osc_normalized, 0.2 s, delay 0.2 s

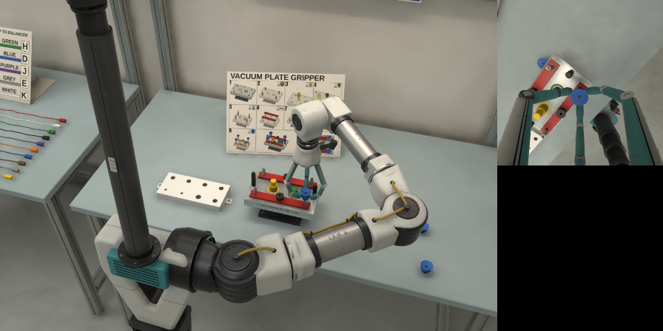R 500 -256 148, 2 -2 -100, -99 -15 -2, 31, tips 0 -24 198, 20 10 198, -18 10 198. Base. Camera -538 -441 1246, 69 24 -68, 31 -95 -2

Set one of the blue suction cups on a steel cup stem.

[0.002, -0.005, 0.009, 0.000, 0.001, 0.014, 0.67, 0.000, 0.009, 0.000, -0.010, -0.003, 0.000, 0.010, -0.005, 0.000, 0.000, 0.000, 0.000]
